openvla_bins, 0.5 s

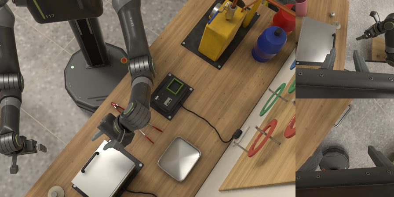R -490 221 1282, 0 31 95, -99 13 -4, 110. L -160 149 1050, -62 47 63, -73 -65 -23, 41. Camera 1418, 0 -31 -95

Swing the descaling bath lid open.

128 139 162 128 128 128 255 127 139 161 128 128 128 95
